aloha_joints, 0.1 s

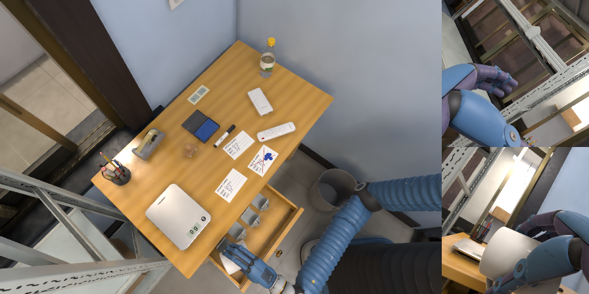R joints 13 13 -39 103 -72 -83 88, 701 -160 826, 70 -44 -56, 33 -50 80, 78, tips 14 -4 145, 23 91 143, 6 88 142, -11 85 138. L joints 18 15 -15 119 33 -34 91, 723 57 1136, 36 -92 17, -93 -36 4, 116, tips 15 27 139, 23 -111 142, 6 -111 142, -11 -111 137. Torso joints 439. Camera 698 -185 1788, 1 -38 -92, -100 8 -4
[0.310, 0.253, -0.256, 2.077, 0.571, -0.594, 1.585, 1.00, 0.015, 0.027, 0.139, 0.023, -0.111, 0.142, 0.006, -0.111, 0.142, -0.011, -0.111, 0.137, 0.222, 0.222, -0.688, 1.793, -1.259, -1.444, 1.545, 0.67, 0.014, -0.004, 0.145, 0.023, 0.091, 0.143, 0.006, 0.088, 0.142, -0.011, 0.085, 0.138, 0.439]

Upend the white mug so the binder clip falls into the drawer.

[0.310, 0.253, -0.256, 2.077, 0.571, -0.594, 1.585, 1.00, 0.015, 0.027, 0.139, 0.023, -0.111, 0.142, 0.006, -0.111, 0.142, -0.011, -0.111, 0.137, 0.202, 0.230, -0.703, 1.770, -1.368, -1.442, 1.739, 0.54, 0.016, 0.029, 0.148, 0.021, 0.065, 0.139, 0.006, 0.074, 0.139, -0.010, 0.078, 0.136, 0.439]
